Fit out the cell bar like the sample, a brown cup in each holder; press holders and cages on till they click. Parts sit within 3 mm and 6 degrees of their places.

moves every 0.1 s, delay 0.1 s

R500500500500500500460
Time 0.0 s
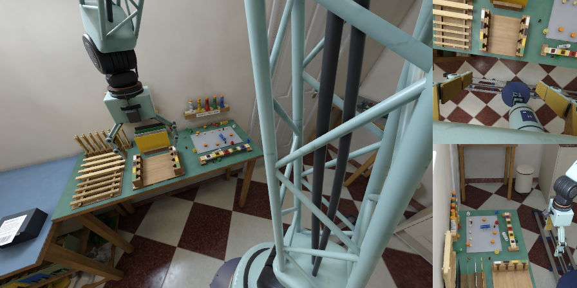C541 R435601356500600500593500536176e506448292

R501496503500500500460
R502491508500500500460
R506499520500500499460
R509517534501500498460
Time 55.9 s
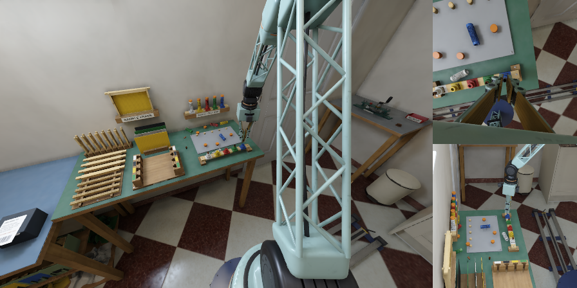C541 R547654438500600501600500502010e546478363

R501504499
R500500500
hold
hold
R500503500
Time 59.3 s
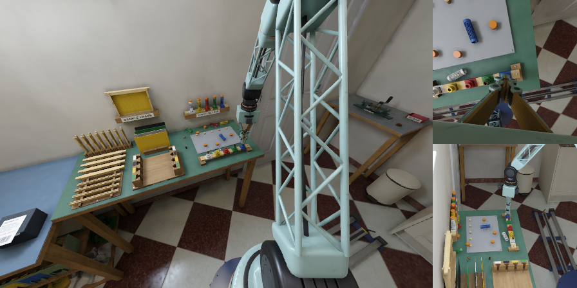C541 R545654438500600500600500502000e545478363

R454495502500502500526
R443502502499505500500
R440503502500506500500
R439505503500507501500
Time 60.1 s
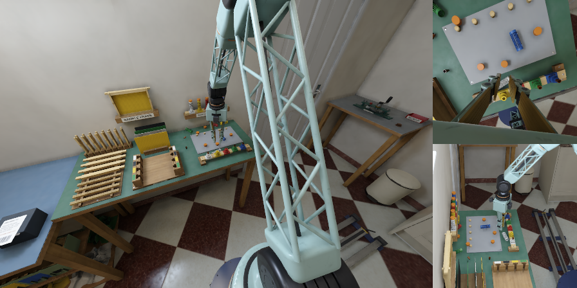C541 R496655440502600500599498484026e515483364

R440505503501508502500
R439506502500507502500
R439506503500507502500
R442506503501506502500
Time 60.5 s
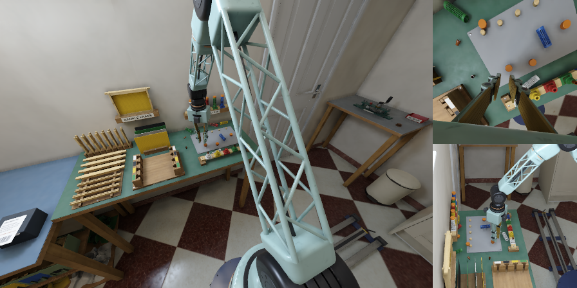C541 R470658441502600500596498473026e500488365

R447507502501505502500
R456509502501504502500
R465511502
R477512501
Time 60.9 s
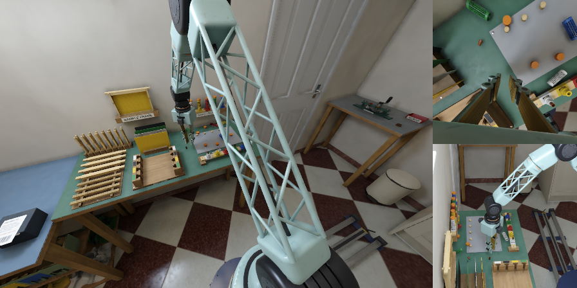C541 R451661442502600500595498468026e488495366

R488512501
R496508501500500502500
hold
hold
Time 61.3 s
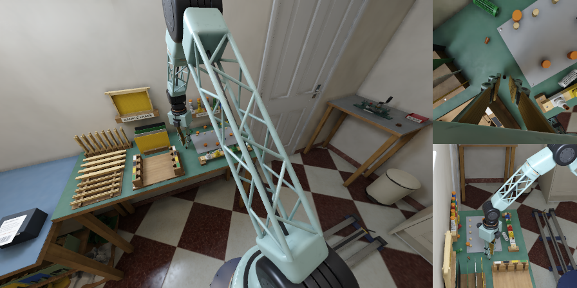C541 R447665442501600500595499467026e486497368

R500500500
R500501500
R500506500
R499512501
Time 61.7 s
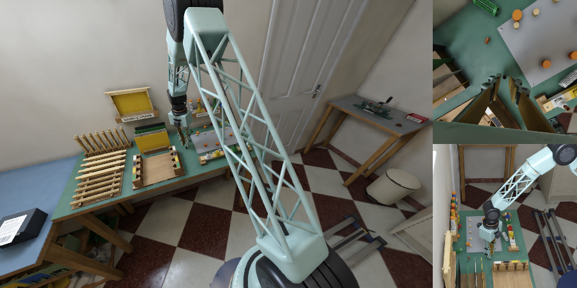C541 R447665442500600500595500468026e486497368

R499514501
R500513500
R500509500
R500506500500500501474
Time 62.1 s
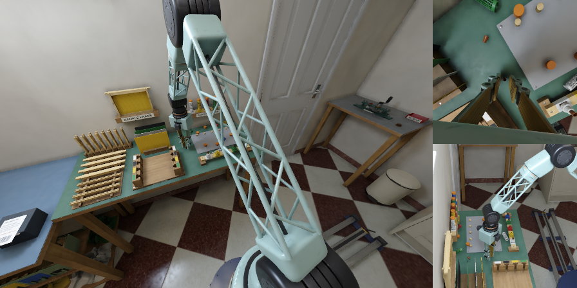C541 R447671443500600500595500468026e485500370

hold
hold
hold
hold
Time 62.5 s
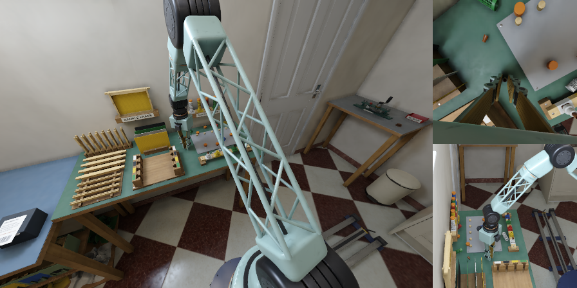C541 R447672443499600500595500468012e485501371

hold
R500499500
R503490499
R509481497
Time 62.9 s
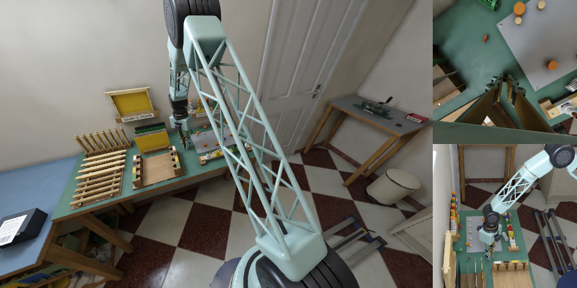C541 R447671442500600500595500468010e485501371

R525477490500497500500
R541480484500493500500
R552482480500491500500
R555483478499489499500
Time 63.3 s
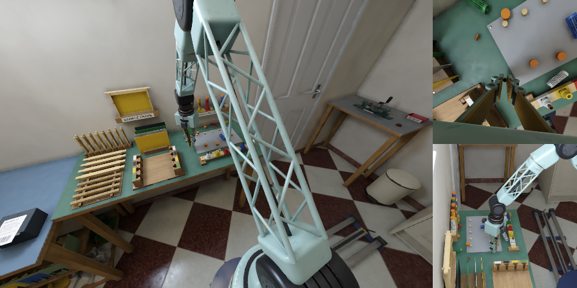C541 R460662437499600502597502474010e492491365

R556485479498488498500
R556485478498488498500
R554486479498489498500
R550487480498490498500
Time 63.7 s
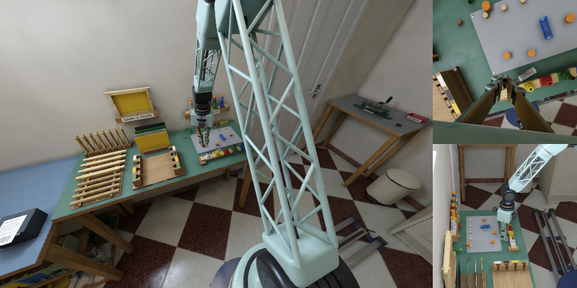C541 R484655428498600502600502492010e508479358

R543492484498492498500
R534498487499495498500
R522506492
R512510495
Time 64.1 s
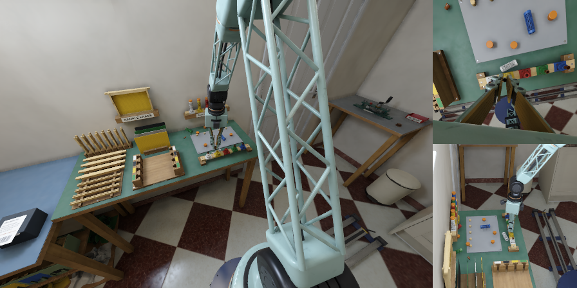C541 R501653421498600501600502502010e519473353

R504508499499500498500
hold
R500500500
hold
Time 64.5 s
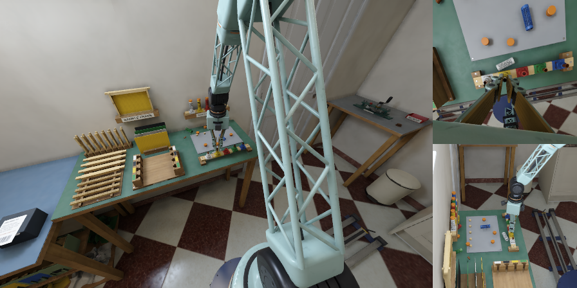C541 R503655420500600500600500502010e519474354

hold
R500503500
R500505500
R500507501
R500507500
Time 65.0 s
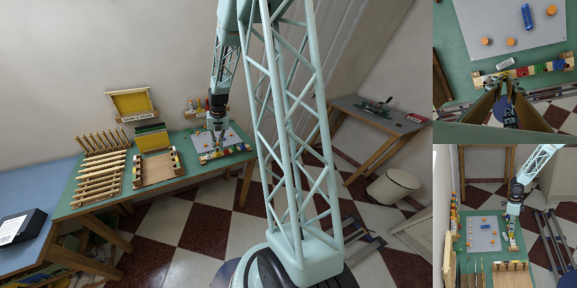C541 R503656420500600500600500502010e519474355

R500506500
R500505500500500500510
R500505500500500500509
hold
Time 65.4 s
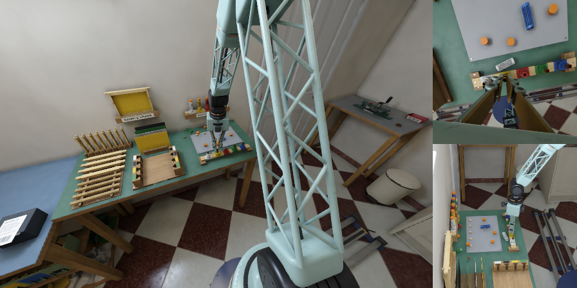C541 R503658421500600500600500502012e519475356

hold
R500498500
R500492500
R500486500500500500480
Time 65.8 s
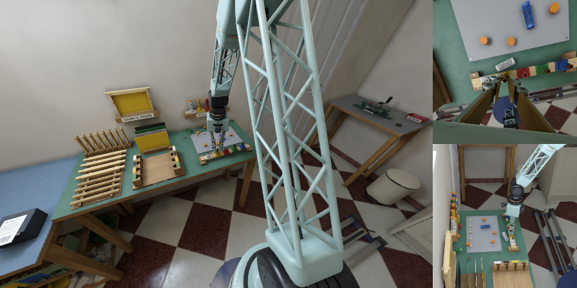C541 R503659420500600500600500502020e519476357

R500489499
R500496500
hold
R500501500
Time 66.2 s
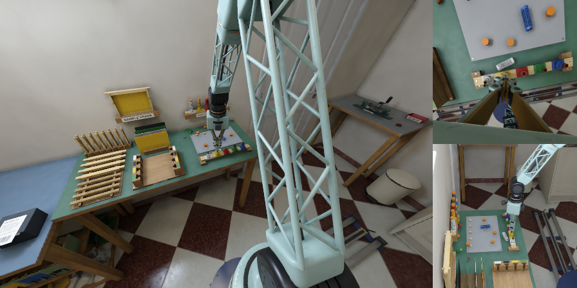C541 R503655420500600501600500502000e520473354

R500507500
R500513500
R500515500
R500515500
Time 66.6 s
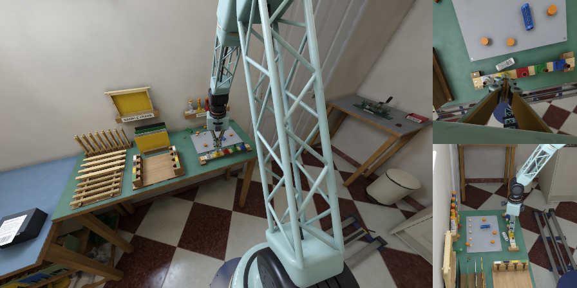C541 R503657420500600500600500502000e519475356

R500516500
R500513500
R500509500
R500504500
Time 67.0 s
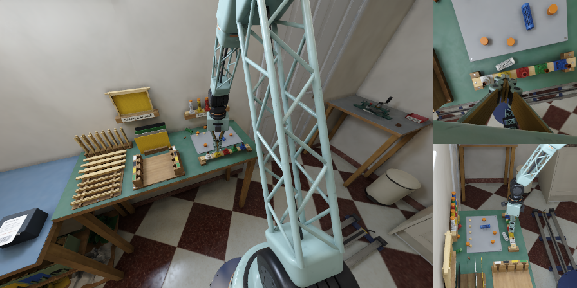C541 R503657421500600501600500502000e519475356

R500503500
hold
hold
R497492503500499500500
R492484507500497500500
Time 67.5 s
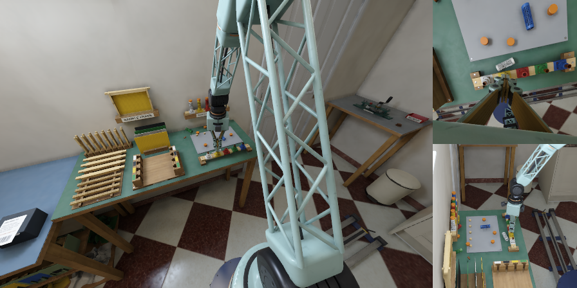C541 R502656421500600501600500502000e519474355

R479485517500488499500
R467496529500477499526
R461505534500466498500
R462505533501457498500
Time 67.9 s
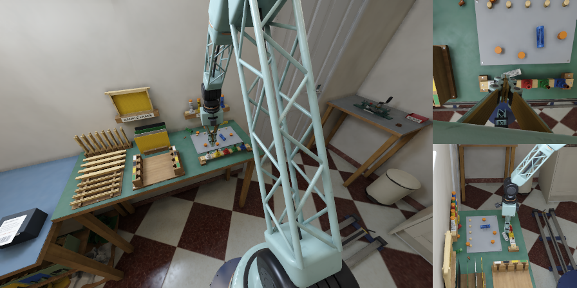C541 R491653431501600500594499533000e512478358

R463506532502452498500
R464507531502452499500
R465506530502453499500
R465506530502454498500
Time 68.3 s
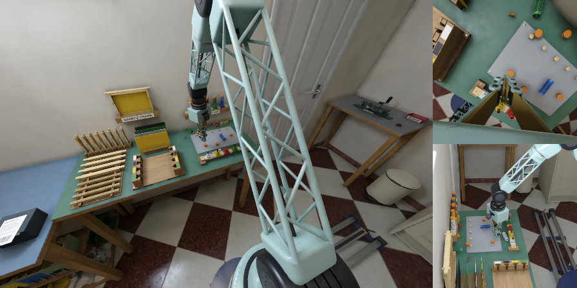C541 R475655445504600502550496587008e502487365

R466506529502454497500
R466506530501454497500
R466506529501455497500
R466507530501455497500
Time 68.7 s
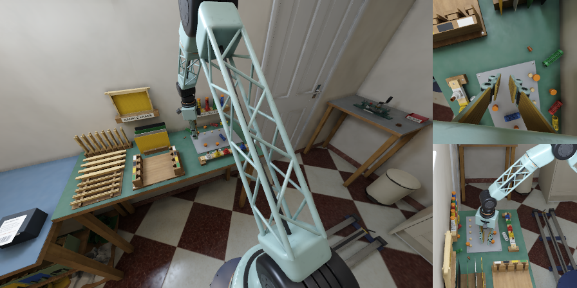C541 R463657456506600504492496600026e495495370

R465506530501456497500
R465508531500458497500
R468510528500467498500
R473512524501479499500
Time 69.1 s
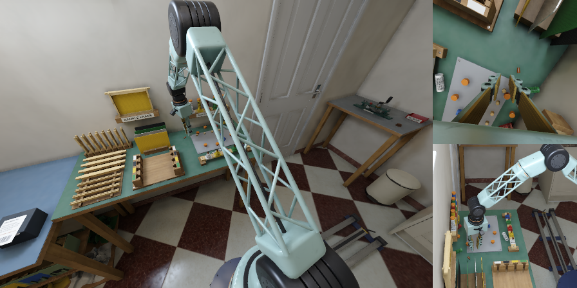C541 R446661470508599506430501572026e483510378

R482513518502490500500
R490513511
R496510505502499501500
hold
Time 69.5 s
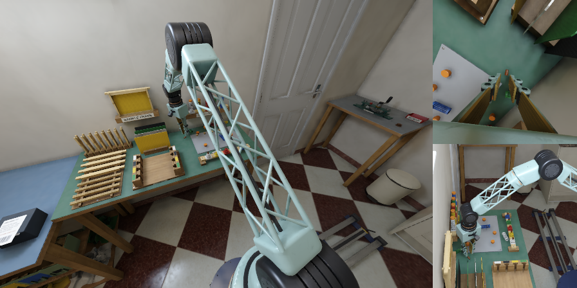C541 R441666475509599507424502565026e480517381

hold
hold
R500506501501501501500
R500512502501502500500
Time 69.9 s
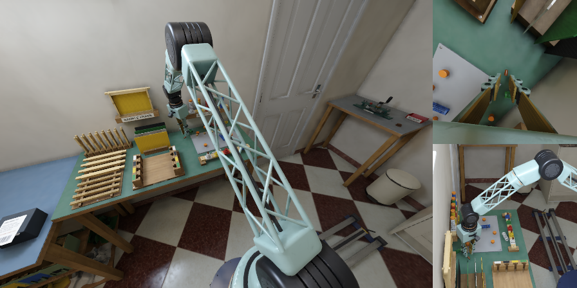C541 R441667476508599509424500565026e480517381

R501515502500502500500
R501513501
R501510501
R500506501501500500474
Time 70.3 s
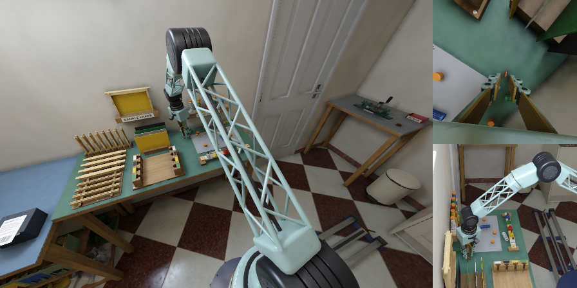C541 R441672476508599509425500566026e479520383

R500502500
R500500500
hold
hold
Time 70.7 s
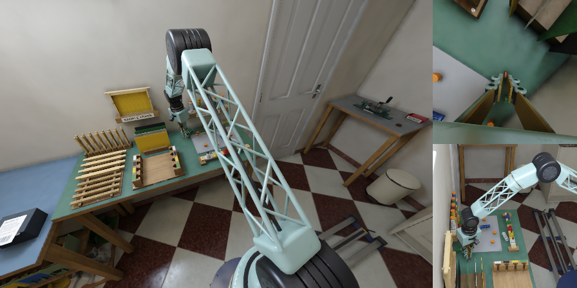C541 R441673476508599509425500566011e479521383

hold
R500498500
R501489499
R503476498
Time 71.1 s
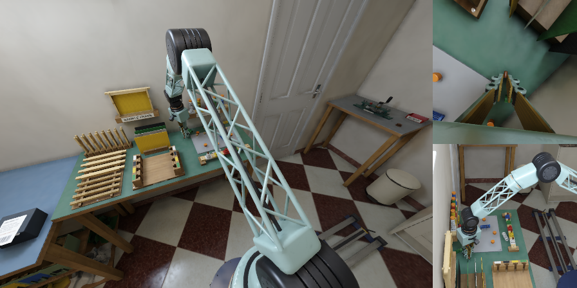C541 R441672476508599510425500566010e479520383

R511463492
R522458486499500500500
R534458478
R542465473
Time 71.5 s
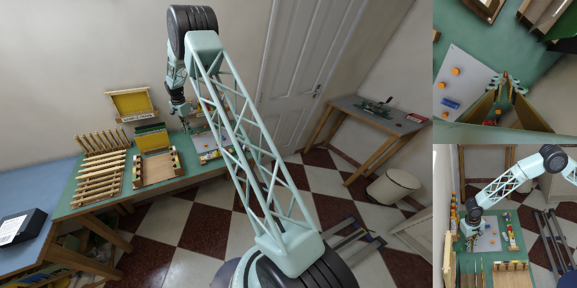C541 R448657472507599511425498566010e484509377

R547474469
R548479468495503499500
R544487471488515500500
R537493475480526501500
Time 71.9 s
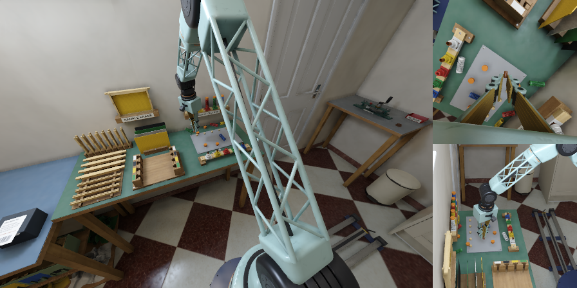C541 R470645457506600506431500572010e500489366

R528498482474532501500
R521499486473533501500
R517501489474534501500
R516500488474534501500
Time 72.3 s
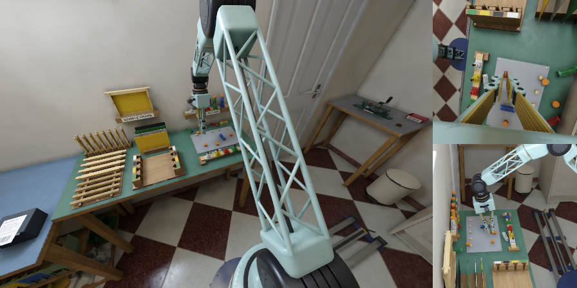C541 R479644450500597474466524591010e507496375

R515500489474534502500
R515500489474533502500
R515500489473533501500
R515500489473533501500
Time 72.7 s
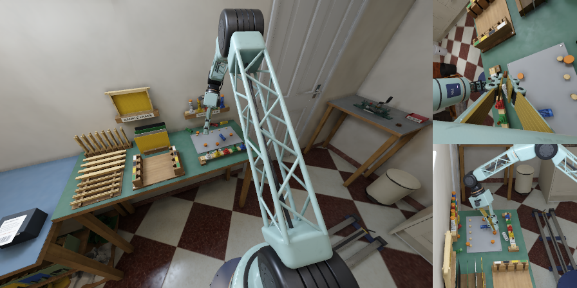C541 R486643445476580445516559579010e522513392

R515501490473533502500
R516500490473532502500
R516500490473532502500
R515500490472531502500
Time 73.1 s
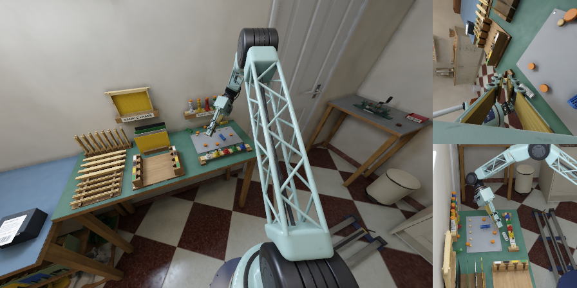C541 R492643441450560437541580543010e535521399

R515500490472531502500
R516501491473530503500
R516500491473530503500
R516500491473529503500
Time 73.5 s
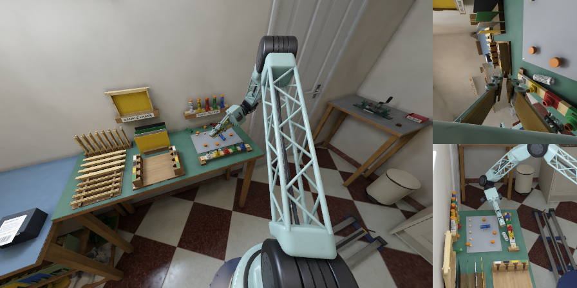C541 R499642436418531451544587481010e559526401

R516500491473528504500
R517500491473528505500
R517501491474528506500
R516501491474527506500
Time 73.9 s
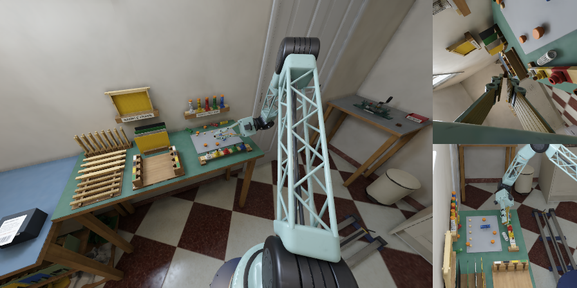C541 R505642432403512478523575438010e573527399

R516502491474526506500
R516502491475526507500
R516503491477526508500
R515505491477526509500
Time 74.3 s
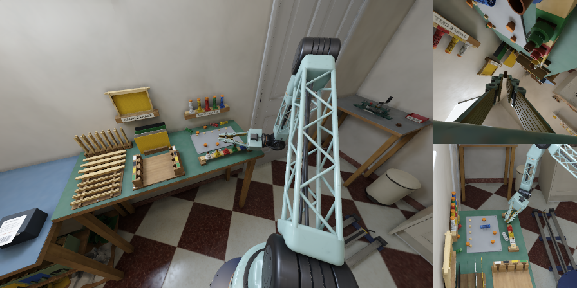C541 R512643428403499524478542412010e590527395

R516508491478525510500
R516512491479525510500
R515520492482523509500
R511526493486520508500
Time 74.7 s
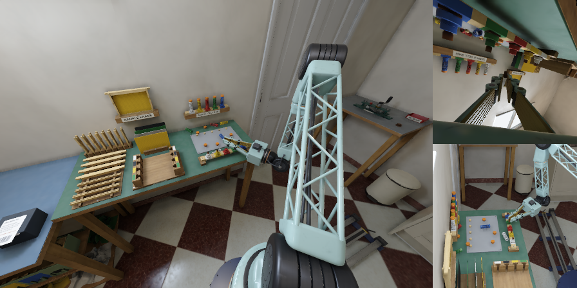C541 R519647424418498557444513418010e595531395

R507525497492512505500
R503520499497506503500
R500511500
hold
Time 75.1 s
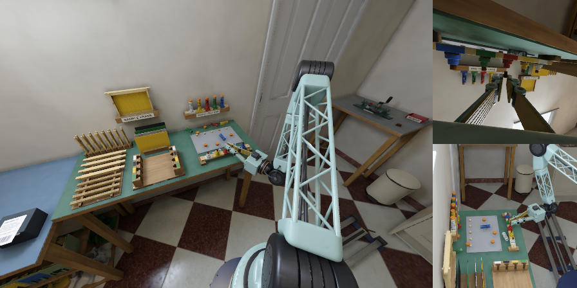C541 R521657422428499570430500428010e596547402

hold
hold
R500503501
R500506501
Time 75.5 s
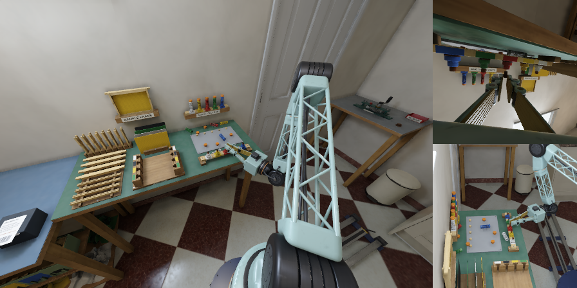C541 R521658423428500570430500428010e596547402

R500507500
R500506500
R500506500
R500506501499500499510
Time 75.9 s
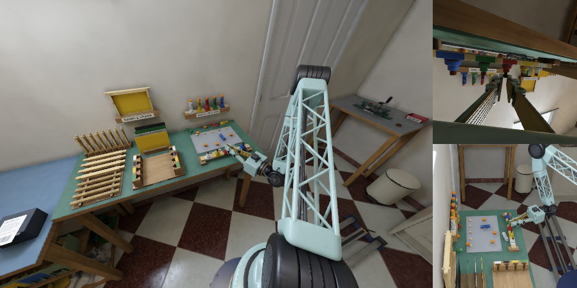C541 R521659423428498569431500428010e596550403

R500506501498500499508
hold
hold
R499498499
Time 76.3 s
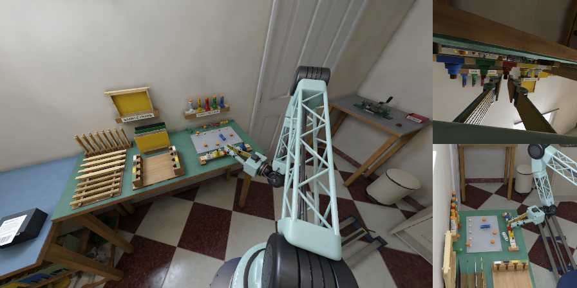C541 R521661423428500569431500428019e596551403

R500492500
R500486500499500499500
R499488501495500494500
R498494501490500489500
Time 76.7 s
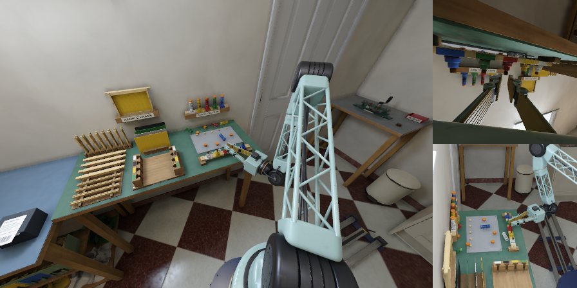C541 R521657423428502570430499428019e596546402

R498495501488500487481
R499496501487500486500
R498497502486499485500
R498497501486500485500
